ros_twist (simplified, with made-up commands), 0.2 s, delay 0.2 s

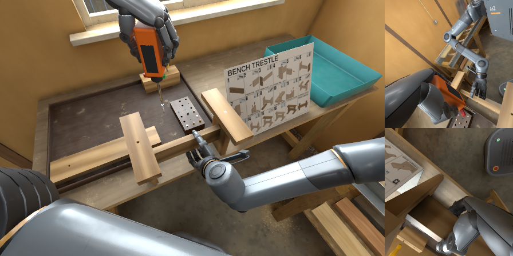R 438 104 946, 75 66 -3, -2 -2 -100, 63, tips 17 7 124, 27 86 125, 6 87 125, -16 87 121. L 433 204 1251, 3 -1 -100, -19 98 -1, 35, tips 17 -21 123, 26 -73 125, 6 -73 125, -14 -67 121. Base. Camera 121 21 1465, 57 17 -80, 29 -96 0

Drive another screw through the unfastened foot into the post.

right_twist: {linear: {x: 0.000, y: 0.000, z: 0.000}, angular: {x: 0.00, y: 0.00, z: 0.00}}
right_gripper: {position: 0.048}
right_thumb: {thumb_x: 0.000, thumb_y: 0.000, thumb_z: 0.000}
right_index: {index_x: 0.000, index_y: 0.000, index_z: 0.000}
right_middle: {middle_x: 0.000, middle_y: 0.000, middle_z: 0.000}
right_ring: {ring_x: 0.000, ring_y: 0.000, ring_z: 0.000}
left_twist: {linear: {x: -0.127, y: 0.032, z: 0.017}, angular: {x: 0.01, y: 0.00, z: -0.87}}
left_gripper: {position: 0.021}
left_thumb: {thumb_x: 0.000, thumb_y: 0.000, thumb_z: 0.000}
left_index: {index_x: 0.000, index_y: 0.000, index_z: 0.000}
left_middle: {middle_x: 0.000, middle_y: 0.000, middle_z: 0.000}
left_ring: {ring_x: 0.000, ring_y: 0.000, ring_z: 0.000}
cmd_vel: {linear: {x: 0.000, y: 0.000}, angular: {z: 0.00}}
